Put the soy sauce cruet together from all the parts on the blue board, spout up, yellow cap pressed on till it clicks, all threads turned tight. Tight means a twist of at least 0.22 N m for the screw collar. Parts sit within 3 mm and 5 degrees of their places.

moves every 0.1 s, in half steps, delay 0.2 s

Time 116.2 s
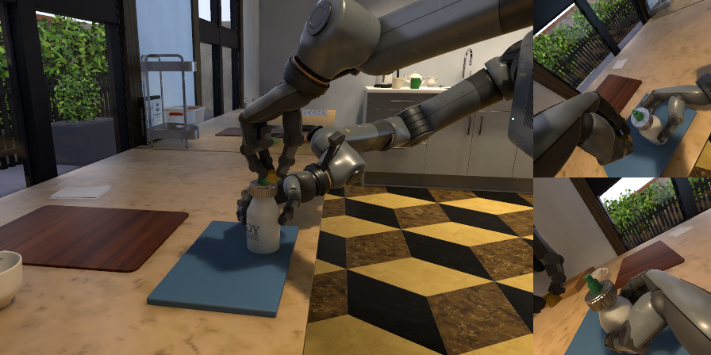C515 R498560415467537413407500536051t517510624i526577625m506578625r485575621e595536514 L502535403500600500586500448009t517469624i524444625m506444625r487459558e588473326

L492508535
L498516514
hold
L500502500
hold
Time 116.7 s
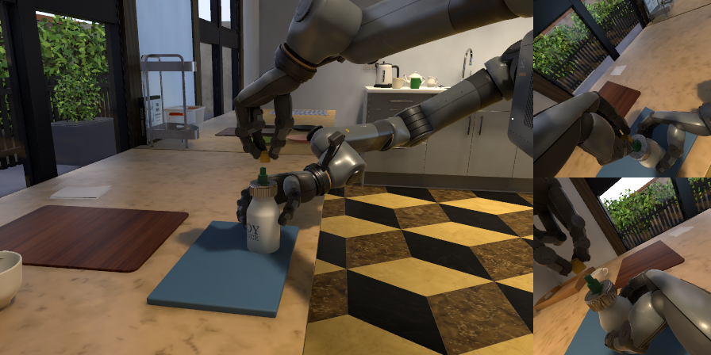C515 R498560416467537413407500536051t517510624i526577625m506578625r485575621e595536514 L500532414500600500586500448009t517469624i524444625m506444625r487458557e578475331

hold
L498504500
L496508499
L496516499
L496520499
L498520500
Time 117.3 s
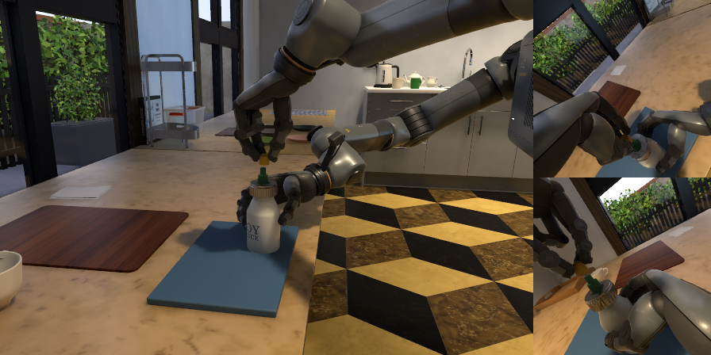C515 R498560416467537413407500536051t517510624i526577625m506578625r485575621e595536514 L499533414500600500586500448009t517469624i524444625m506444625r487458557e577475331

L500518500
hold
hold
L500502500
hold
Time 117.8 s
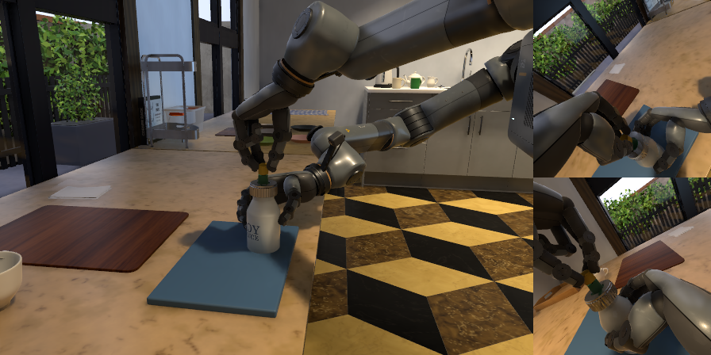C515 R498560416467537413407500536051t517510624i526577625m506578625r485575621e595536514 L499537414500600500586500448009t517469624i524444625m506444625r487458557e577476331

Lt501492498i500504499m500504498r500499499
Lt500497499i500501499m500501499r500500499
Lt500501500i500499500m500499500r500501500
Lt500501500i500499500m500499500r500501501
Lt500502500i500498500m500498500
Lt500502500i500498500m500497500
Lt500504500i501494500m500494500r500500501
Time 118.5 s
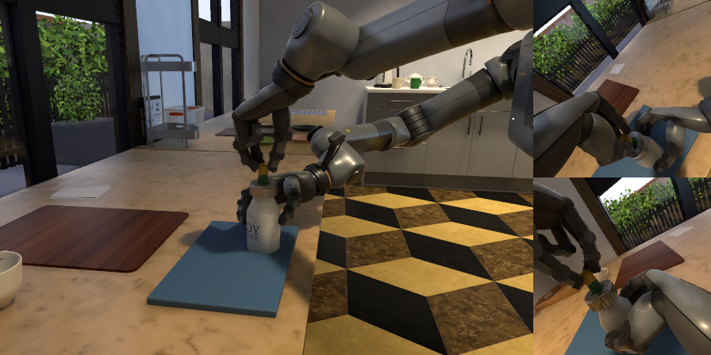C515 R498560416467537413407500536051t517510624i526577625m506578625r485575621e595536514 L499537414500600500586500448012t517470624i524443625m506442625r487458557e577476331

Lt500502500i501494500m500494500r500501505
L498498500t500499500m500496500r500502506
Lr500501506
L500498500t500498500r500500504
L500490500r500500503
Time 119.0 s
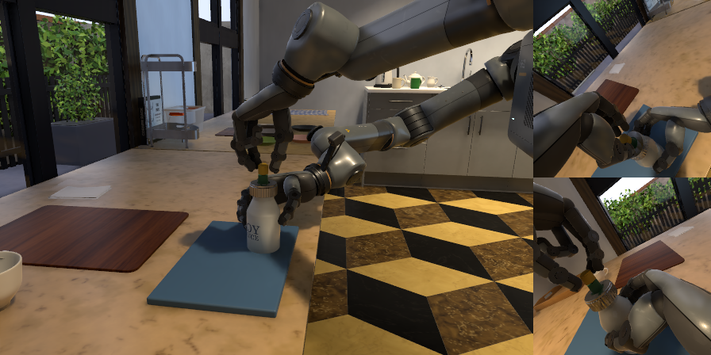C515 R498560416467537413407500536051t517510624i526577625m506578625r485575621e595536514 L499537414500600500586500448021t517473624i525436625m506435625r487460562e577476331

L500482500
L502480498
L506482499
L504488499
hold
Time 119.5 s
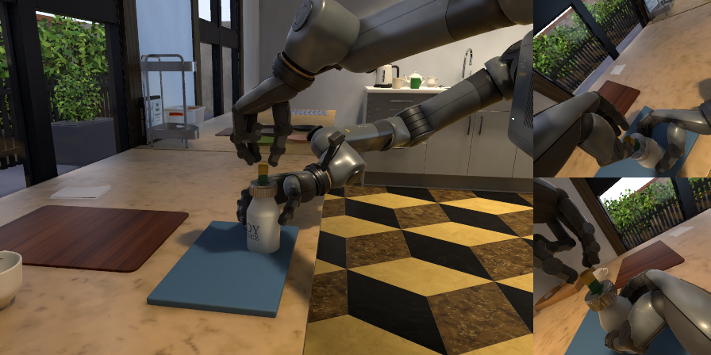C515 R498560416467537413407500536051t517510624i526577625m506578625r485575621e595536514 L499534414500600500586500448020t517472624i525436625m506435625r487460566e577476331

hold
hold
Lt500494500i500505500m500505500
L500502500
Lt500494500i500505500m500505500
L500504500t500495500i499505500m500506500
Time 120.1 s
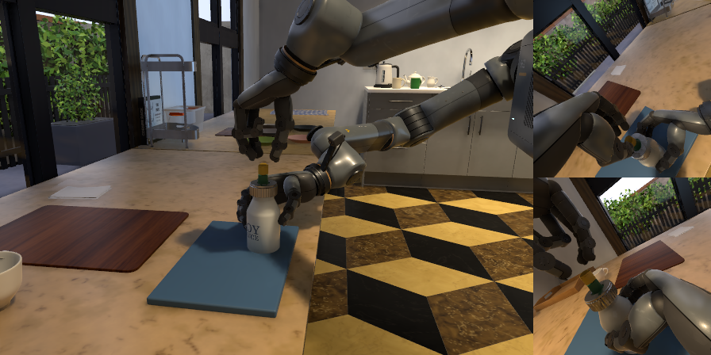C515 R498560416467537413407500536051t517510624i526577625m506578625r485575621e595536514 L500533413500600500586500448018t517470624i525437625m506436625r487460566e578475331

Lt500495500i500505500m500505500
L500504500t500495500i499506500m500506500
L500506500t500494500i499506500m500505500
L500508500t501491497i500505498m500505498
L500510500t502479492i499511496m500510495r500500498
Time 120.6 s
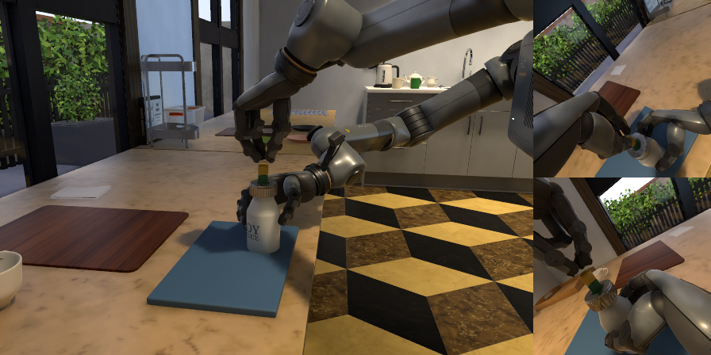C515 R498560416467537413407500536051t517510624i526577625m506578625r485575621e595536514 L500533413500600500586500448000t517462624i524445625m506445625r487460566e578475331

L500512500t502481493r500500497
L500514500t502486495i499509497m500506498r500500497
L500518500t503478490i499514494m500509496r500500497
L502522500t503483492i499511495m500507497r500500497
L502526498t502488496i499508497m500504499
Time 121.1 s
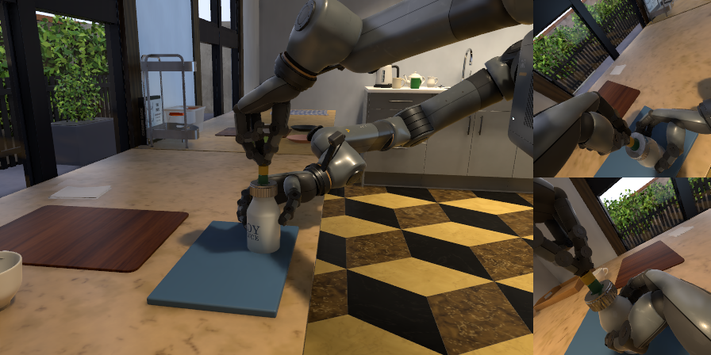C515 R498560416467537413407500536051t517510624i526577625m506578625r485575621e595536514 L500535414499600500586501448000t516456623i524447625m506451623r487460564e578476331

L500530498t501493498i500505498m500501500r500499499
L500536498t501495498i500504498r500499500
L500540498r500499502
L500546498t501494498r500500502
Rt503528495i500484497r500495499 L500550498i500505499
